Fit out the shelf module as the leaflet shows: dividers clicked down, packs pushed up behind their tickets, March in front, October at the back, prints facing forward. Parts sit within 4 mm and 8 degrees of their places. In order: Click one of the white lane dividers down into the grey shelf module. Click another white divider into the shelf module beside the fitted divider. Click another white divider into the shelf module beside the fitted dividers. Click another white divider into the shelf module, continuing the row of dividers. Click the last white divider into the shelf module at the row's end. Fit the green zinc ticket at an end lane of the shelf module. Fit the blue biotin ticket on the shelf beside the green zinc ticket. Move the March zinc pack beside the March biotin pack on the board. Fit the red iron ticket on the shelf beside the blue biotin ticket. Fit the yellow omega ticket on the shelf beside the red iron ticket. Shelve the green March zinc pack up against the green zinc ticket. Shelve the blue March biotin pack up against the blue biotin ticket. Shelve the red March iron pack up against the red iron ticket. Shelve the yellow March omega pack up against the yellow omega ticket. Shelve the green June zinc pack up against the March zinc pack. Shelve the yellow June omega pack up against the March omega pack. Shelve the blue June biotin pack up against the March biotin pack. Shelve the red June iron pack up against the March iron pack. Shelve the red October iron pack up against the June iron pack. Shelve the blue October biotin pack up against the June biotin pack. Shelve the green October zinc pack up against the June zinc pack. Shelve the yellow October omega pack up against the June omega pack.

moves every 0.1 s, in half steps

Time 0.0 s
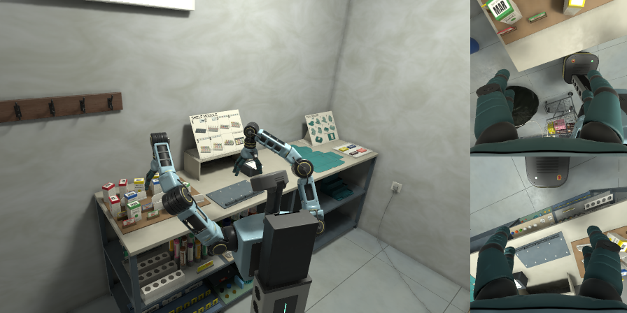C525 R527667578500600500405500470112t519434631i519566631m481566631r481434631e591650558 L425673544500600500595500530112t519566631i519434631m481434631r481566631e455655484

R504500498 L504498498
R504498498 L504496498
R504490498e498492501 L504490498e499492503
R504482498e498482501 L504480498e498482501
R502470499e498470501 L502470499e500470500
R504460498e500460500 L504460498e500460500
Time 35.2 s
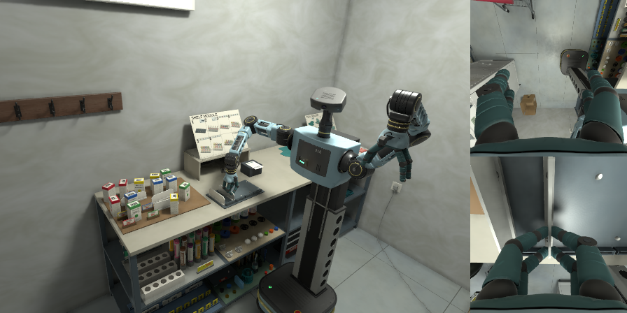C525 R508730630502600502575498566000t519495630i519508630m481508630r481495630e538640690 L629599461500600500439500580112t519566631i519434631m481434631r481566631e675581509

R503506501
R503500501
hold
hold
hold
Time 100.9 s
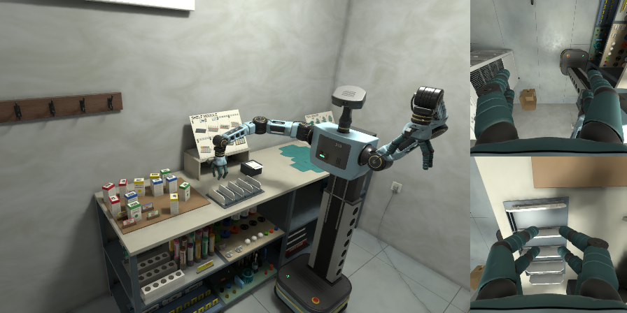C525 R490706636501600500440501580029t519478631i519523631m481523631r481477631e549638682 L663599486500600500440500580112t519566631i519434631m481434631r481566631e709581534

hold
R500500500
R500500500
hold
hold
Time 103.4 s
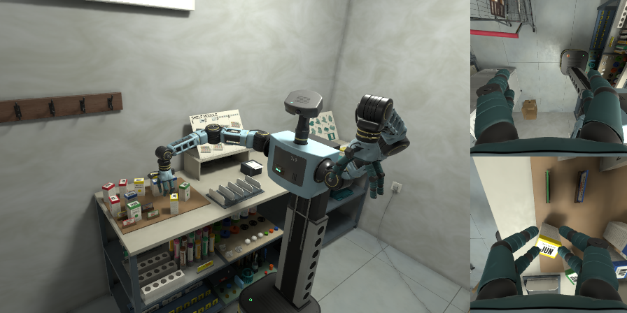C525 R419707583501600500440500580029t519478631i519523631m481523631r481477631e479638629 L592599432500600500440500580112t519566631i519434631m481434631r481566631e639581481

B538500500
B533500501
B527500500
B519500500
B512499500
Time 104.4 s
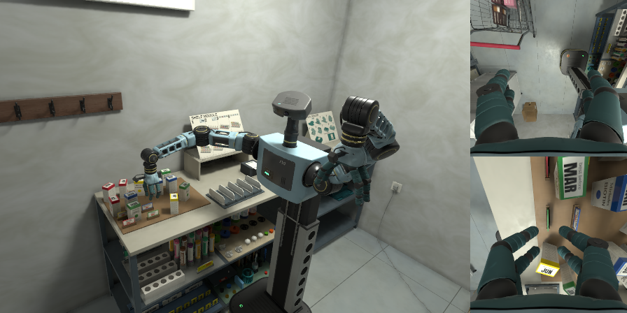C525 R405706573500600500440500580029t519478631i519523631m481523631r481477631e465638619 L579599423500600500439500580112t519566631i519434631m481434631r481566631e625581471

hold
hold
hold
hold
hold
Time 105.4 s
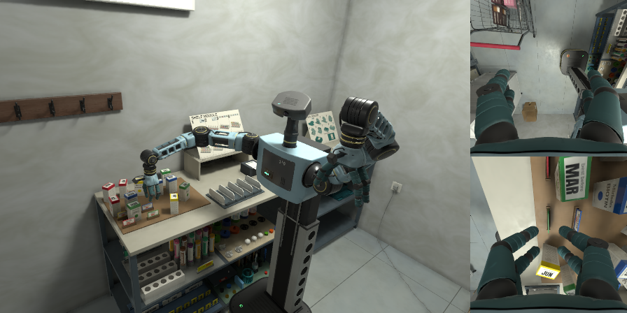C525 R405709572501600500439500580029t519478631i519523631m481523631r481477631e465638618 L579599422500600500439500580112t519566631i519434631m481434631r481566631e625581471

R502586499
R503586501
R503570501
R503542501
hold
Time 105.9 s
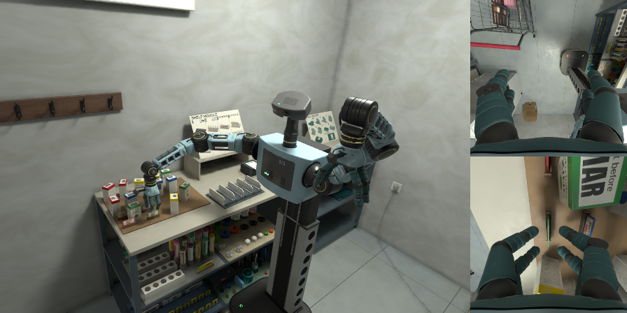C525 R405724572501600500439500580029t519478631i519523631m481523631r481477631e464644614 L579599422500600500439500580112t519566631i519434631m481434631r481566631e625581471

hold
hold
hold
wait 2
R503514501501500502500t500505500i500495500m500495500r500505500
R503528501
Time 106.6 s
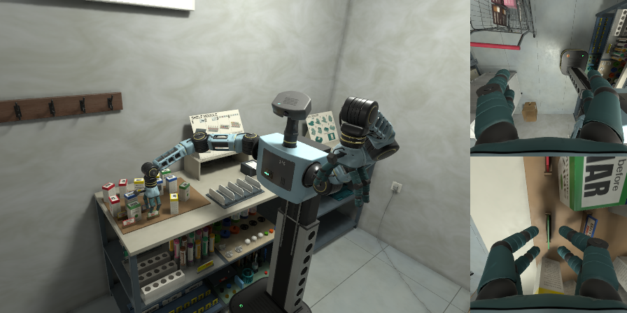C525 R405725572500600500440500580028t519478631i519522631m481522631r481478631e464645614 L579599422500600500439500580112t519566631i519434631m481434631r481566631e625581471

R503538503t500505500i500495500m500495500r500505500
R503536501t500505500i500495500m500495500r500505500
R503524501t500505500i500495500m500495500r500505500
R503512501t500505500i500495500m500495500r500505500
Rt500505500i500495500m500495500r500505500
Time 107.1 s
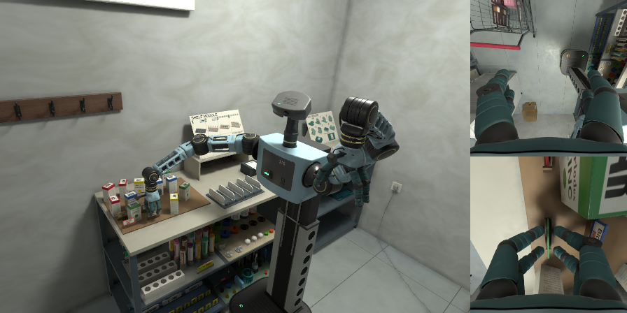C525 R405731572500600500439500580012t519487631i519515631m481514631r481486631e464647612 L579599422500600500439500580112t519566631i519434631m481434631r481566631e625581471

Rt500505500i500495500m500495500r500505500
Rt500505500i500495500m500495500r500505500
Rt500505500i500495500m500495500r500505500
Rt500505500i500495500m500495500r500505500
Rt500501500i500499500m500497500r500505500
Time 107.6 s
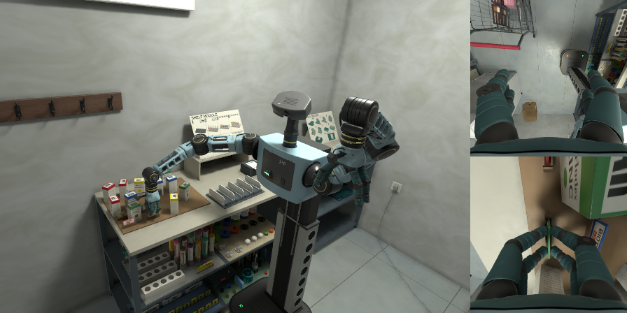C525 R405732572500600500439500580000t519493632i519509632m481509632r481492632e464647612 L579599422500600500439500580112t519566631i519434631m481434631r481566631e625581471

Rt500508496i500488494m500489494r500511494
R501496502t500515491i500477486m500478487r500522487
R501482502t500520487i500469479m500470479r500529479
R501460502t500519488i500470480m500471480r500528481
R503428501i500471481m500472481
R504400500r500527482
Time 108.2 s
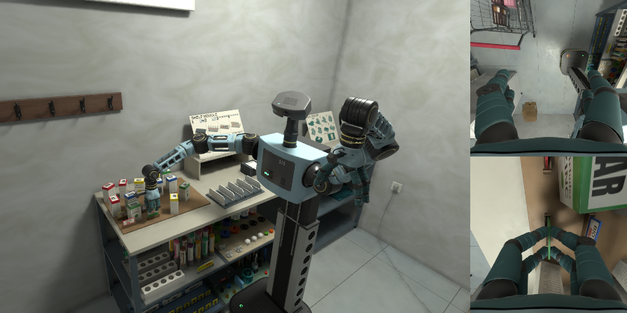C525 R405727572500600500439499580000t519495630i519507631m481507630r481494630e464645614 L579599422500600500439500580112t519566631i519434631m481434631r481566631e625581471

R509374500t500518490
R519360503
R552374509500498500500
R591400516
R626440522499496498500
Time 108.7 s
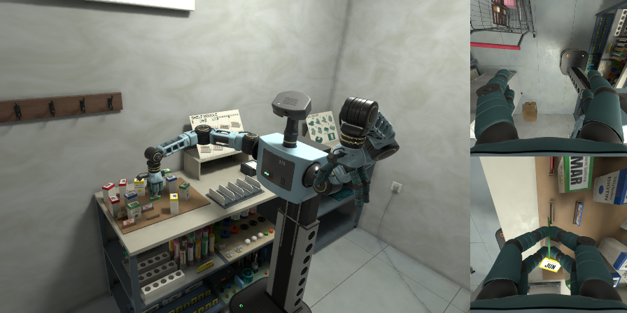C525 R412702573498600500439499579000t519495630i519507631m481507630r481494630e468637626 L579599422500600500439500580112t519566631i519434631m481434631r481566631e625581471

R648470526501494497500
R656490526
R658498525501494497500
R656500524
R649502523500496496500
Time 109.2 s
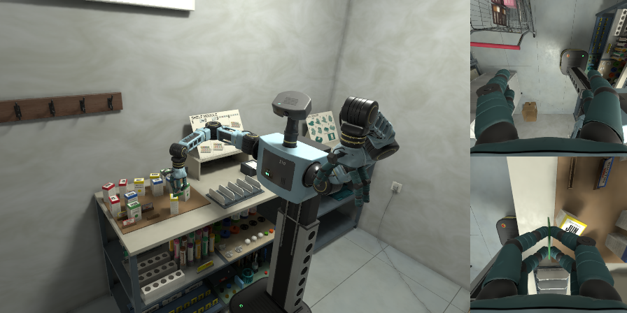C525 R442699578497600500436498577000t519495630i519507631m481507630r481494630e480637645 L579599423500600500439500580112t519566631i519434631m481434631r481566631e625581471

R625500521500496496500
R595500517
R557500510
R528500505
hold
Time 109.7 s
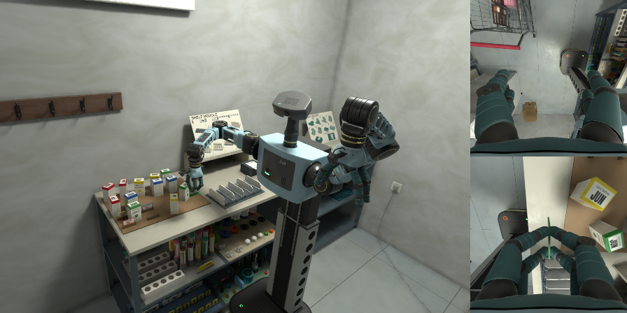C525 R459699581499600500435499576000t519495630i519507631m481507630r481494630e488638652 L579599423500600500439500580112t519566631i519434631m481434631r481566631e625581471

hold
hold
hold
hold
R503500501
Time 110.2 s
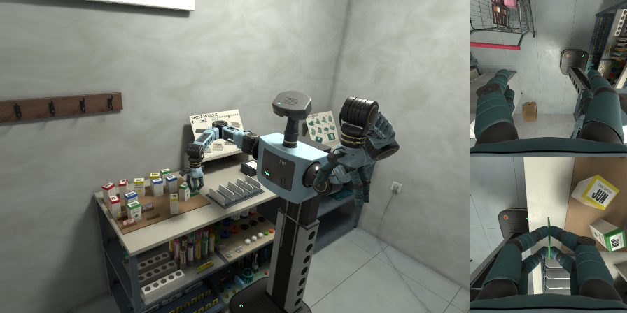C525 R460699581499600500435500576000t519495630i519507631m481507630r481494630e488638652 L579599423500600500439500580112t519566631i519434631m481434631r481566631e625581471

R503500501
hold
hold
hold
B498500500
B492500500
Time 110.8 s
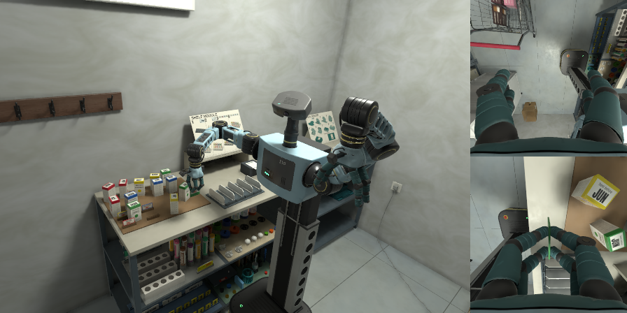C525 R460699581500600500435500576000t519495630i519507631m481507630r481494630e488638652 L579599423500600500439500580112t519566631i519434631m481434631r481566631e625581471

B483500500
B473500500
B465500500
B457500500
B449500500
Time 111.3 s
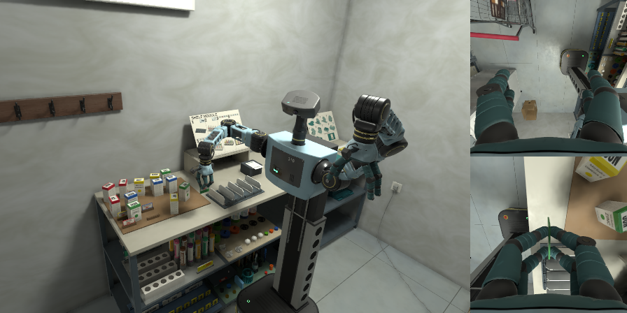C525 R472699590499600500435500576000t519495630i519507631m481507630r481494630e501638661 L591599432500600500439500580112t519566631i519434631m481434631r481566631e637581480

B442500500
B437500500
B434501500
B430501500
B428500499
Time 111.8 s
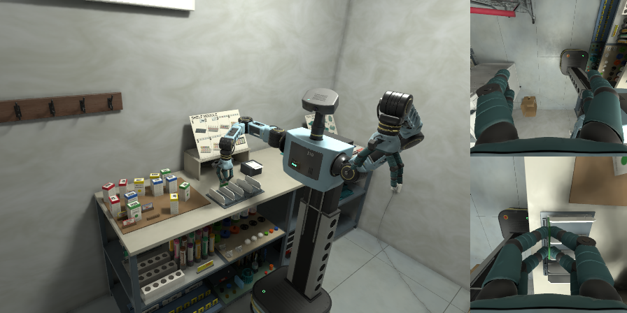C525 R501699612500600500435500576000t519495630i519507631m481507630r481494630e527638681 L620599454500600500439500580112t519566631i519434631m481434631r481566631e663581500

R503500501 B427500499
B428500500
B429500500
B432500500
B437501500
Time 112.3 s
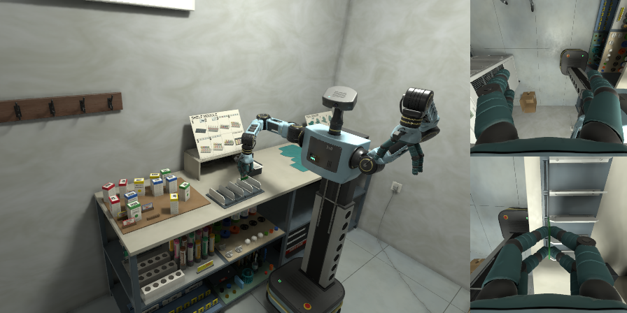C525 R531699635499600500435500576000t519495630i519507631m481507630r481494630e557638704 L650599476500600500440500580112t519566631i519434631m481434631r481566631e693581522

B442500500
B448500500
Rt500517491m500471481 B455500500
B463500500
B472500500
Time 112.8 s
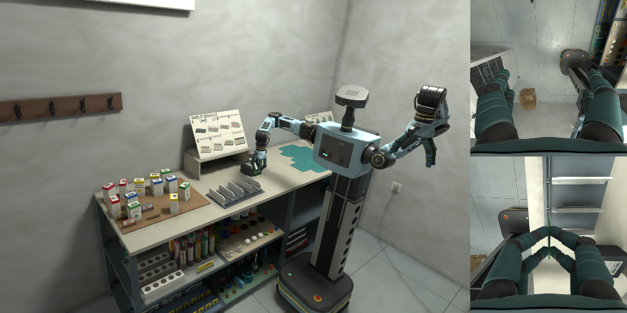C525 R550699650499600500435500576000t519494630i519507631m481507630r481494630e577638719 L669599491500600500440500580112t519566631i519434631m481434631r481566631e713581538

B481500500
B490500500
hold
hold
hold
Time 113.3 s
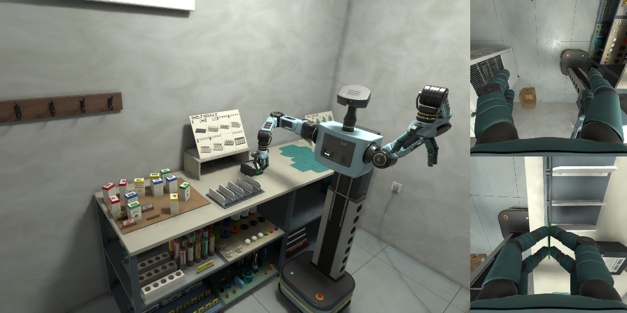C525 R553699651500600500435500576000t519494630i519507631m481507630r481494630e581638722 L671599493500600500440500580112t519566631i519434631m481434631r481566631e718581541

hold
hold
R503502503 L506498504
R503524501
R500554500503498501500
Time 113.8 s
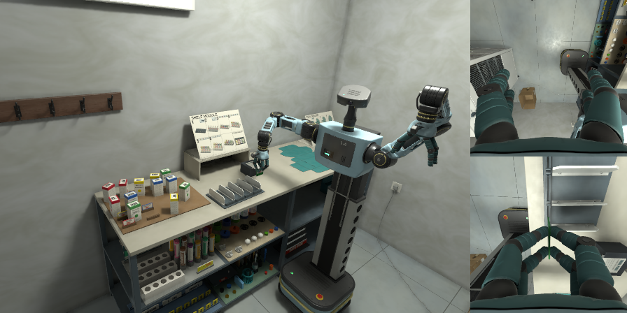C525 R553701652500600500435500576000t519494630i519507631m481507630r481494630e581638722 L672599493500600500440500580112t519566631i519434631m481434631r481566631e717581541

R500594500
R501620502
R503618503
R503598503
R503560503
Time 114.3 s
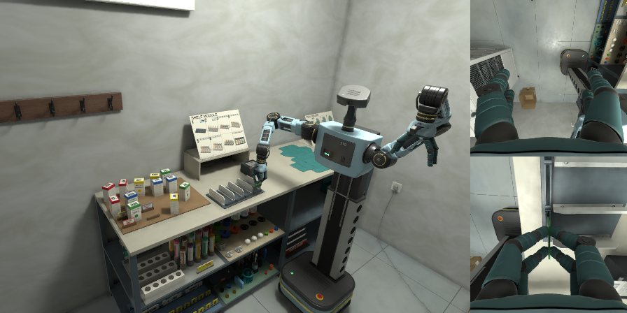C525 R553722652500600502434499575000t519494630i519507631m481507630r481494630e577640719 L671599493500600500440500580112t519566631i519434631m481434631r481566631e717581541

R503530501
R503508501500500500500
hold
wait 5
R500500500
hold
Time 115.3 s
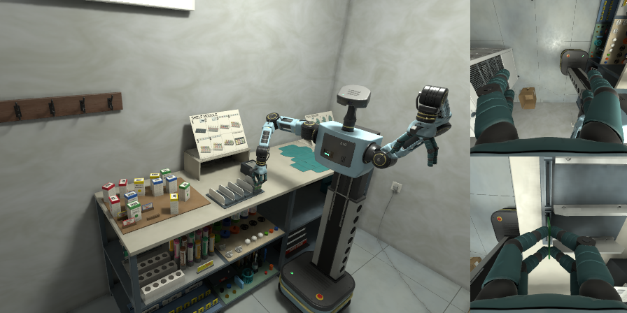C525 R553724652500600502434499575000t519494630i519507631m481507630r481494630e576641718 L671599493500600500440500580112t519566631i519434631m481434631r481566631e717581541

hold
hold
R499504498502500504500
R498510496504500505500
R500518496
R501522497
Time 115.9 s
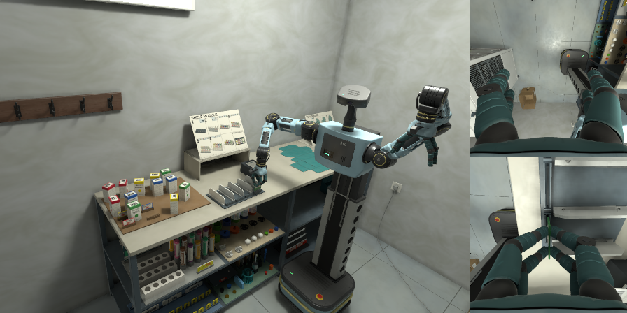C525 R552726651498600503434497575000t519494630i519507631m481507630r481494630e575641716 L671599493500600500440500580112t519566631i519434631m481434631r481566631e717581541

R502524499
R501526502
R501524502
R501522502
hold
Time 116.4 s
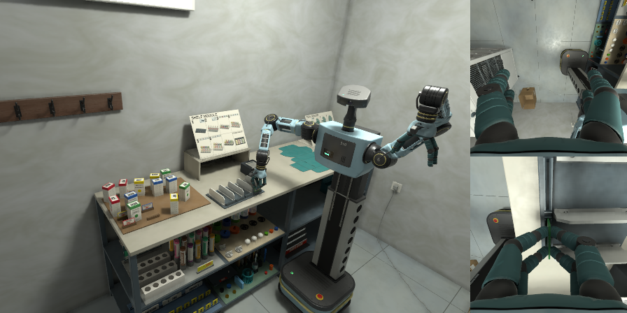C525 R552731651498600504434496575000t519494630i519507631m481507630r481494630e573642715 L672599493500600500440500580112t519566631i519434631m481434631r481566631e717581541

hold
R501500502
R501498502
hold
hold
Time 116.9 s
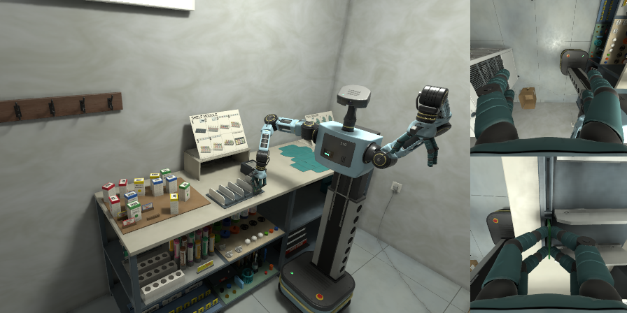C525 R552731651498600504434496575000t519494630i519507630m481507630r481494630e573642715 L671599493500600500440500580112t519566631i519434631m481434631r481566631e717581541

hold
Rt500513494i500477486m500477486r500521487
R500498500t500504498i500492496m500492496r500508496
R500496500t500499500i500501500m500501500r500499500
Rt500497500i500503500m500503500r500497500
Rt500495500i500505500m500505500r500495500
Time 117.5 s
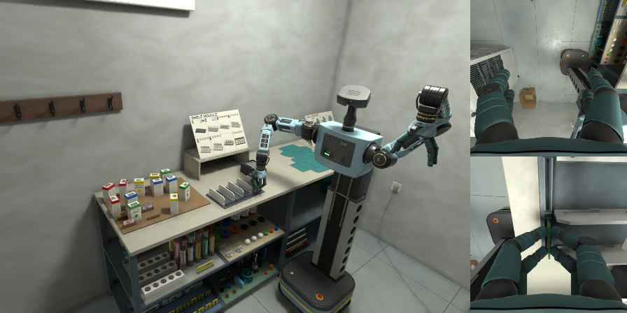C525 R552731651498600504434496575002t519492631i519510631m481509631r481491631e573642715 L671599493500600500440500580112t519566631i519434631m481434631r481566631e717581541

Rt500488500i500511500m500511500r500488500
Ri500509500
Rt500493500m500507500r500493500
hold
hold
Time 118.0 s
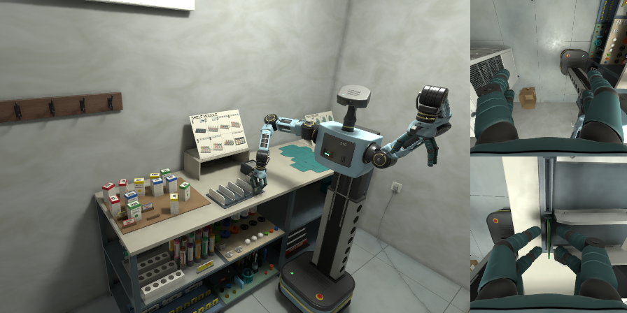C525 R552731651498600504434496575022t519481631i519519631m481519631r481481631e573642715 L671599493500600500440500580112t519566631i519434631m481434631r481566631e717581541

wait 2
R503496501
R503474501
R503446501
R501406502
R493380503
